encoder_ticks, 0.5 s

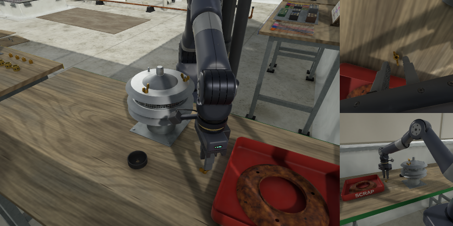R joints -37 49 59 0 73 80, 512 342 49, 0 0 -100, -69 -73 0, 27. Torso joints 424. Base. Camera 891 509 507, -64 -49 -60, -61 79 0
1628,2602,2715,2050,2875,2962,27,424,0,0,2048

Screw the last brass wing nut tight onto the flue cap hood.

1628,2630,2735,2050,2827,2962,27,424,0,0,2048
